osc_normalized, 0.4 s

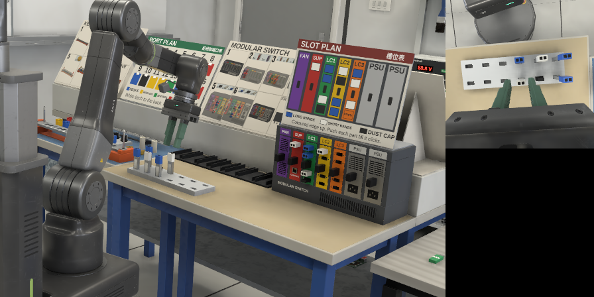R 496 15 109, -31 6 -95, 21 98 -1, 30. Base. Camera -1108 -1046 574, 85 47 -24, 50 -86 7

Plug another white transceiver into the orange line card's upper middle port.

[-0.002, 0.021, -0.019, 0.002, 0.026, 0.002, 0.45, 0.000, 0.000, 0.000]
